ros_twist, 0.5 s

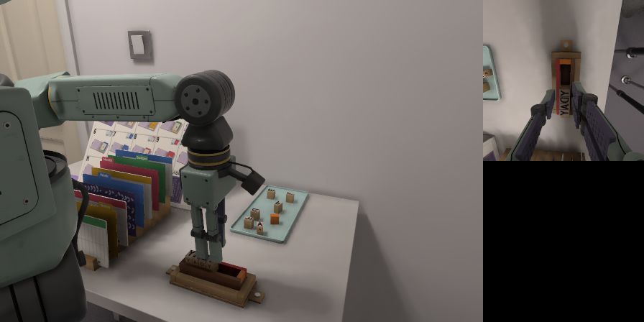R 500 -51 86, 5 0 -100, -100 -3 -5, 27. Base. Camera 116 -279 387, 86 40 -33, 42 -91 0

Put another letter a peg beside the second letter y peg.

twist: {linear: {x: 0.107, y: -0.011, z: 0.043}, angular: {x: -0.13, y: -0.48, z: 0.14}}
gripper: {position: 0.027}
cmd_vel: {linear: {x: 0.000, y: 0.000}, angular: {z: 0.000}}
